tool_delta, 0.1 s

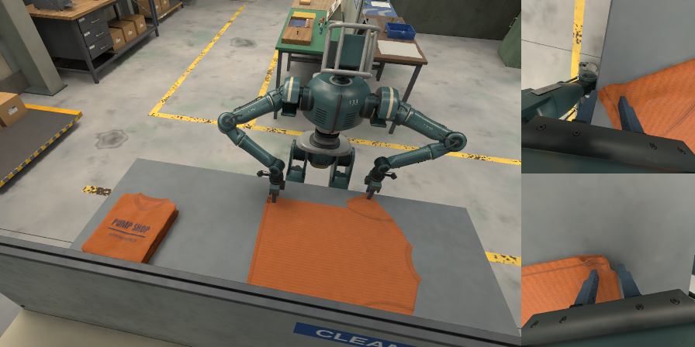R 104 1092 948, 1 100 0, 18 0 98, 35. L 594 1091 982, -1 100 1, -20 1 -98, 38. Base. Camera 1906, 2 70 72, 100 -3 0

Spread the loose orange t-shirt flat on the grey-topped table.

R500501503499500500465 L500500502501500500490 B500500500
